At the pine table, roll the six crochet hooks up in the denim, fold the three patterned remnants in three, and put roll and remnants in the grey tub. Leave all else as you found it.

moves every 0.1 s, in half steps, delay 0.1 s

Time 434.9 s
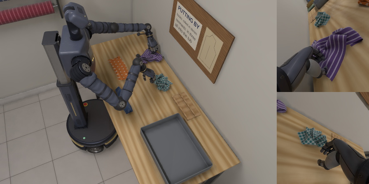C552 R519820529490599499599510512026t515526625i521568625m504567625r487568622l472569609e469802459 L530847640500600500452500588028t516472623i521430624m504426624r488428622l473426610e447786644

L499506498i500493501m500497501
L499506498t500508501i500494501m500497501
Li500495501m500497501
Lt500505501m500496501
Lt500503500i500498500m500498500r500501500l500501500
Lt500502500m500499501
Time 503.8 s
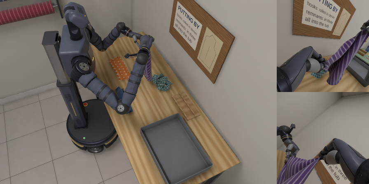C552 R514734536528561574496424564000t510547622i521547625m501551627r487547622l473549609e475777436 L503774571526554420403516480000t514456624i521449626m502453624r487453622l472451609e421818623

R503512466504496488500 L489478485527498497500
R503512466504494488500 L489478485526498495500
R503514466502494488500 L491480484524498496500
R503516466502496488500 L491480484525498498500
R502516469502496488500 L491482484525498498500
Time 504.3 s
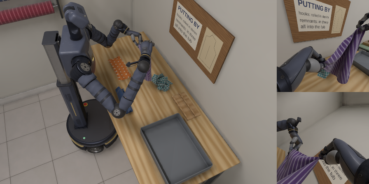C552 R515737527531556577485423562000t510547622i521547625m501552627r487547622l473549609e470782432 L501770567529570435404524482000t514456624i521449626m502453624r487453622l472451609e433811627

R502516469502494488500 L491482484526498495500
R502518469502494488500 L489482485526500495500
R502520469502496488500 L490482482525498498500
R503522471502496488500 L492484480525498498500t505468482
R503522471502496488500 L492484480527498497500e556448498
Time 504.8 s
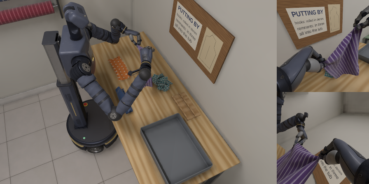C552 R516742518535550579472424559000t510547622i521547625m501552627r487547622l473549609e463790431 L498765563533584457406531487000t514455624i522449626m502453624r487453622l472451609e451799626

R501522471502494490500 L492484480527498497500e554436510
R501524471502494488500 L492486480524498496500e550430510
R501524471502496488500e481516495 L492486480524498496500e546430502
R501526471502496488500e479514496 L492486480525500498500e544426497
R499526472502496488500 L493486477525500498500e541400511
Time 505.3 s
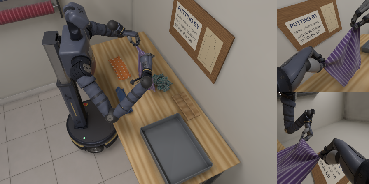C552 R516748510536545582463426557000t510547622i521547625m501552627r487547622l473549609e459794431 L497762559536590477407536493000t514455623i522449626m502453624r487453622l472451609e462784627

R500528474502494488500 L492488475525498498500e539374516
R500528474502494488500 L493488477527498497500e533360512
R501528476502496488500 L493488477525498498500e525366498
R501526476502496488500 L495488478523498497500e515380485
R499522481502496490500 L496490480521498498500e512408478
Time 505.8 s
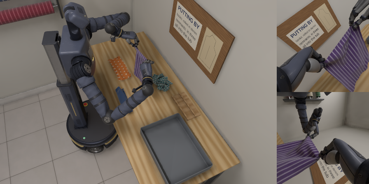C552 R516756503537539584453430554000t510547622i521547625m501552627r487547622l473549609e454799431 L495759554539592500408539500000t515455623i522448626m503454624r487453622l472451609e472752629

R499516487501498493500 L496494486515500500500e505434481
R500508494 L497498493506500500500
L497498499502500499500
R501500502
hold
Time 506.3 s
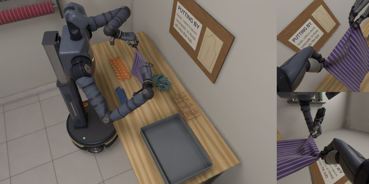C552 R516758501538537585449432552000t510547622i521547625m501552627r487547622l473549609e452801432 L494758551540591509408540503000t515455623i522448626m503454624r487453622l472451609e473737625

L500500500
hold
hold
hold
hold
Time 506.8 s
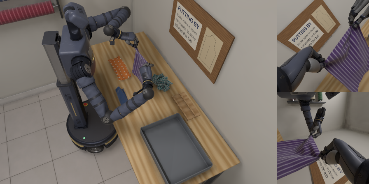C552 R516758501537537585449432552000t510547622i521547625m501552627r487547622l473549609e452801432 L494758551540591508408540503000t515455623i522448626m503454624r487453622l472451609e473737625

hold
hold
hold
hold
R492506497499500503500 L492508497e500492496
R482514492497502503500 L484518492e502482495
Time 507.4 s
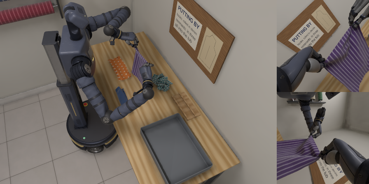C552 R516758501537537585449432552000t510547622i521547625m501552627r487547622l473549609e452801432 L494758551540591508408540503000t515455623i522448626m503454624r487453622l472451609e473737625

R474520489495504504500 L476526488499498503500e503476486
R473524487496506506500 L471530488e504478479
R476528488495506509500 L474534489e505482481
R480528493495506509500 L482532492501498502500e506486482
R485526495494506507500 L487532495499498503500e502484484
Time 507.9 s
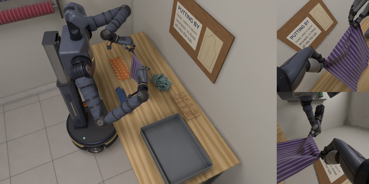C552 R510765498539543582456431557000t510547622i521547625m501552627r487547622l473549609e444802427 L488766549539592508408539502000t515455623i522448626m503454624r487453622l472451609e474732621

R490524496494506507500 L490530496499498503500e501480487
R492522497494506507500 L492528497499498503500e500484489
R496522500494506507500 L495526498499498503500e501492491
R501522502495506509500 L501524502499498503500e499494498
R509520505495506509500 L509520505499496503500e498490505
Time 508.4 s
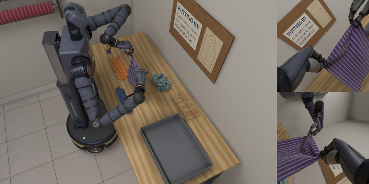C552 R508772497540550576465431564000t510547622i521547625m501552627r487547622l473549609e436803424 L486774548537593508407537499000t515455623i522448626m503453624r487453622l472451609e475728618

R517518510494506507500 L519518509500496504500e492486512
R527516513494506507500 L527518513498496505500e486476519
R532516515494506507500 L535516516498496505500e483474522
R536514518494506507500 L537516517497496503500e483476522
R537516517494508507500 L536516518497496503500
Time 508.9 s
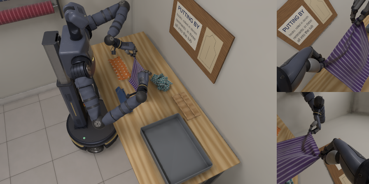C552 R514777500541556572472433568000t510547622i521547625m501552627r487547622l473549609e439802424 L492779550533594508406533495000t515455623i522448626m503454624r487453622l472451609e472724621

R535516516494508507500 L535516516498494505500
R530518514495506509500 L530520514498494505500
R524520512495506509500 L524522512497494503500
R522524510494508507500 L522524510498496505500
R519524509494508507500 L522524510498494505500
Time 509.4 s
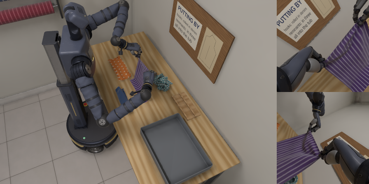C552 R523783504540564566482435574000t510548622i521547624m501552627r487547622l473549609e446801427 L501785554528596508405528489000t515455623i522448626m503454624r487453622l472451609e470726626

R519526509495508509500 L520526511498494505500
R519528509493508509500 L519530509498494505500e502512504
R519528509492508508500 L518530508498494505500
R518528508492508508500 L518530508498494505500
R516532506495508509500 L516532508498494505500
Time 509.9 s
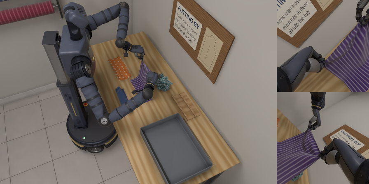C552 R528790506540570559492438578000t510548622i521547624m501552627r487547622l473549609e448800428 L506792556523597507404524484000t515455623i522448626m503454624r487453622l472451609e471730627

R514532507495508509500 L516534508498494505500
R514534507493508509500 L514536507498494505500e503534503
R514534507492508508500 L511534506497494503500
R509528505494506507500 L509530505497494503500
R505520502497504503500 L506522504499496503500
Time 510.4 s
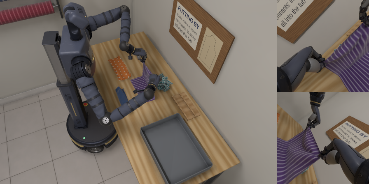C552 R532800508537577552503443582000t510548622i521547624m501552627r487547622l473549609e449801429 L510802559517598506404518477000t515455623i522447626m503454624r487453622l472451609e472739628

R503510501499502503500 L503510501
hold
hold
hold
hold
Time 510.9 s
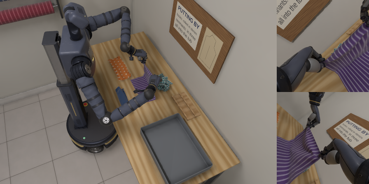C552 R532801508537577552504443582000t510548622i521547624m501552627r487547622l473549609e449801430 L510804559517598506404518477000t515455623i522447626m503454624r487453622l472451609e472739628

hold
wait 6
R492504497 L492504497498500501500
R486508493498500501500 L486508493499498503500
R478512490496498502500e482494484 L478512490499496503500
R473516487e479494481 L474514489499496503500
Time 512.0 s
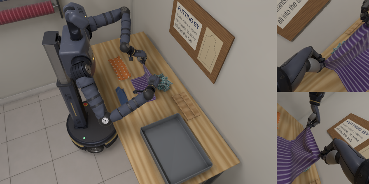C552 R531802508537578551504444583000t510548622i521547624m501552627r487547622l473549609e448801429 L509805558516599506404517476000t515455623i522447626m503454624r487453622l472451609e472740627

R471520488497498503500 L471518488500496504500
R471520488497496503500 L469518489498496505500
R471520488497496503500 L471520488497496503500
R471522488497498503500 L471520488499496503500
R473522487497498503500 L473520487500496504500
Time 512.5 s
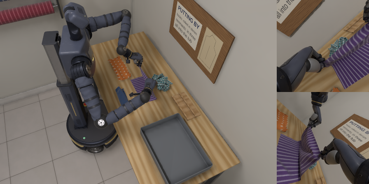C552 R523808504533580550503446584000t510548622i521547624m501552627r487547622l473549609e441801424 L501809555513599505405513473000t515455623i522447626m503454624r487453622l472451609e474744624

R473522487497496503500 L473520487498496505500e507512480
R473522487497496503500 L474522489498496505500
R474524489496498502500 L474524489497498508500
R474524489496498502500 L474524489498500510500
R476524488495496504500 L474524489498500510500
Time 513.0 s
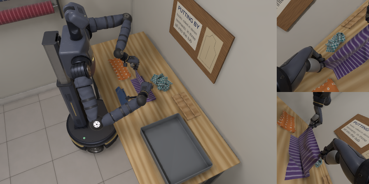C552 R515814501531582548502449586000t510548622i521546624m501552627r487547622l473549609e435800421 L494815551507600503405508469000t515455623i522447626m503454624r487453622l472451609e476749619

R476526488495496504500 L476526490497500508500
R476526488495496504500 L478526490497500508500
R476526490 L476528490496500510500
R476526490496496502500 L476526490498498510500
R482522492496498502500 L482522492499498507500
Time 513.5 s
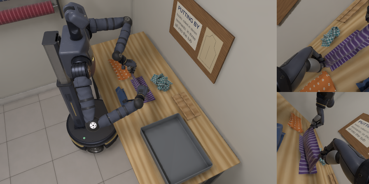C552 R509821498527585546501452588000t510548622i521546624m501552627r487547622l473549609e429800419 L487823548499600500405499469000t515454623i522447626m503454624r487453622l472451609e476755618

R489514494496498502500 L487516495498500505500
R494508496
L498502501
hold
hold
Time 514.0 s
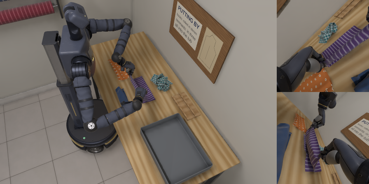C552 R506825496525586545500454589000t509548622i521546624m501552627r487547622l473549609e427799418 L484826547495600499405495469000t515454623i522447626m503454624r487453622l472451609e476758617

R501506502499498503500 L503504501499500503500e500494500
R503516501499496503500 L505510502
R508522503498494505500 L509514505498498505500
R513524505498494505500 L511518506498498510500
R518520508498492505500 L516516508496498510500
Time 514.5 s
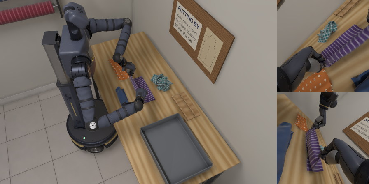C552 R507829497521587545498455589000t509548622i521546624m501552627r487547622l473549609e430801420 L485829548490600497406490468000t516454623i522447626m503454624r487453622l472451609e475758618

R521518509498492505500 L522514510496498510500
R526514511496492506500 L527514513496500510500
R530512514497492508500 L530514514496500510500
R530512514497492508500 L530514514496498510500
R527514513497490508500 L527516513495496513500
